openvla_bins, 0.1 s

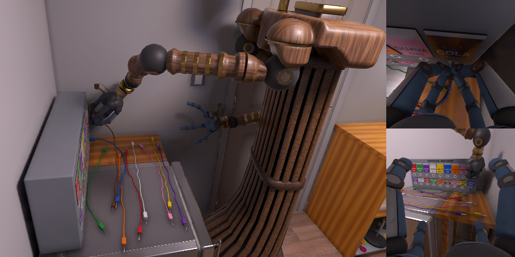R 1 -34 1511, -82 1 -57, -54 31 78, 195, tips 0 -110 179, 109 0 179, 0 109 179, -109 0 179. L -496 -41 1394, -70 71 6, -69 -70 17, 12, tips 0 14 176, 11 0 175, 4 -17 178, -19 2 178. Base. Camera 810, 10 -89 -45

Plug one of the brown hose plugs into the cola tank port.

128 128 128 128 128 128 255 128 128 128 128 128 128 128 128 128 128 128 128 127 129 128 128 128 128 0 128 124 126 123 128 125 128 133 124 133 128 124 128 128 128
